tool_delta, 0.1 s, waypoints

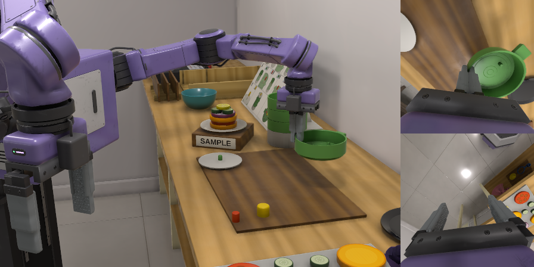R -185 295 574, 0 100 0, 40 0 92, 94. L 231 414 1228, 0 100 0, 88 0 -47, 4. Base. Camera 543, -1 31 95, 100 3 0

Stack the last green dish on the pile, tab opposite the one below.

R500499501500500500500 L538482478500500483496 B500500500
